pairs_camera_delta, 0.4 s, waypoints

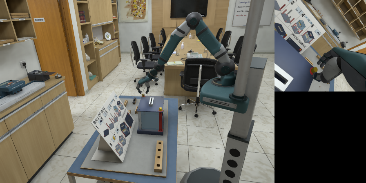R 47 4 1375, 5 86 51, -98 -6 19, 30, tips 15 24 124, 21 69 125, 4 69 125. Base. Camera 807, -4 -91 -41

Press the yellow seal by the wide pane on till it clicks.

position x=-2 y=+3 z=+1 rotation rx=-4.8 ry=+6.2 rz=+3.3 grip=+1 thumb thumb_x=+0 thumb_y=+0 thumb_z=+0 index index_x=+0 index_y=+0 index_z=-1 middle middle_x=+0 middle_y=+0 middle_z=+0 | base forward=+0 left=+0 turn_left=+0.0
